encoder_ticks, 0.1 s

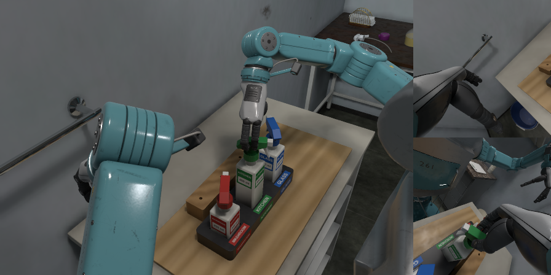R joints 111 28 -77 85 125 -85 -50, 480 -59 251, 0 0 -100, -37 93 0, 20, tips 15 27 125, 21 61 126, 4 63 126. L joints 127 65 -70 110 88 -100 44, 476 317 358, 0 0 -100, -100 0 0, 96, tips 15 12 123, 21 -106 124, 4 -106 125. Torso joints 214. Base. Camera 136 484 764, 53 -58 -62, -76 -65 -4
3305,2372,1175,3014,3472,1086,1480,20,15,27,125,21,61,126,4,63,126,3495,2790,1252,3305,3055,907,2552,96,15,12,123,21,-106,124,4,-106,125,214,0,0,2048

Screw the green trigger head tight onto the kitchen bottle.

3332,2433,1143,3112,3417,1200,1672,2,18,56,113,20,44,118,4,53,121,3496,2788,1252,3304,3055,906,2552,96,15,12,123,21,-106,124,4,-106,125,214,0,0,2048
